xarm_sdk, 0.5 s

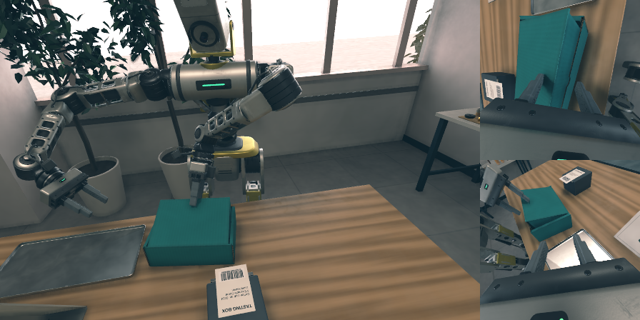R 410 -330 166, 18 82 -55, 97 -23 -2, 50. L 327 -65 111, 47 -20 -86, -88 1 -48, 62. Base. Camera 943 115 584, -88 -5 -48, -2 100 -6
right.set_servo_cartesian([409.5, -330.3, 165.8, -177.7, -56.9, 74.5])
right.set_gripper_position(386)
left.set_servo_cartesian([327.0, -65.4, 110.8, -151.1, -9.9, -96.0])
left.set_gripper_position(479)
base.move(0.0, 0.0, 0.0)

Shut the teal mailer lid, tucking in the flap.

right.set_servo_cartesian([409.5, -330.3, 165.7, -177.6, -56.9, 74.5])
left.set_servo_cartesian([319.0, -67.0, 90.3, -174.5, -11.7, -91.5])
left.set_gripper_position(477)
